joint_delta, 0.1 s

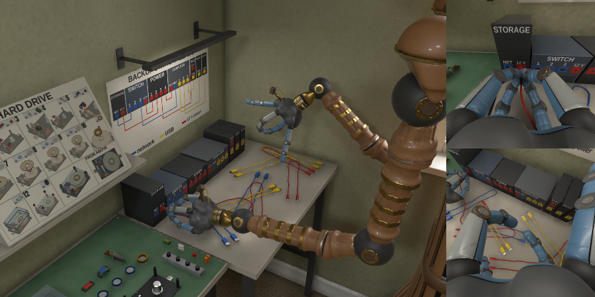R joints -9 1 10 128 22 -85 112, 662 -155 224, 66 35 -67, -9 -84 -53, 25, tips 0 -22 163, 144 0 159, 0 22 163, -146 0 158. L joints 23 -1 -22 86 -28 -7 162, 798 268 57, 98 7 -19, 18 -70 69, 0, tips 0 11 178, 10 -1 179, -1 -9 179, -10 1 179. Torso joints 457. Base. Camera -8 1240 1011, 45 -74 -49, -85 -52 0

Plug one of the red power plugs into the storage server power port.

R500502500497500500500500t500500500i502500498m500500500r499500500 L497516497484466498540499t500482489i473501481m501527481r526499482 B500500500
